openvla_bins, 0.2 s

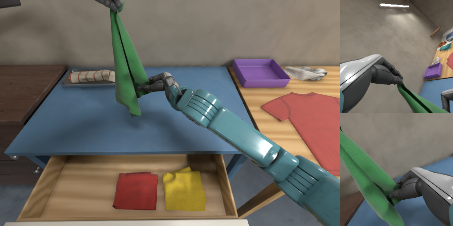R -85 -83 499, -91 6 41, 25 -71 66, 0, tips 16 40 126, 22 52 126, 4 47 126. L -118 -229 330, 46 19 87, -54 83 10, 0, tips 15 -43 126, 22 -50 126, 3 -53 126. Base. Head 0 47. Camera 1271, 0 -68 -73

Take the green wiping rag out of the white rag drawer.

132 127 127 128 131 123 0 128 128 128 128 128 128 128 128 128 128 129 129 126 124 127 0 128 128 128 128 128 128 128 128 128 128 128 128 128 128
